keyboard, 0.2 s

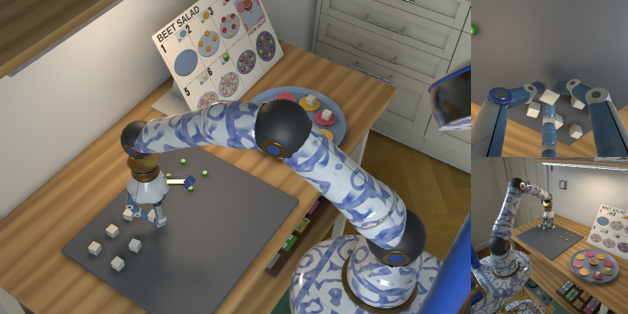R -188 1064 767, 0 100 0, -48 0 -88, 20, tips 0 -17 146, 16 9 147, -17 8 147. Base. Camera 1127, 0 75 66, 100 0 0

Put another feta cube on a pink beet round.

> x15
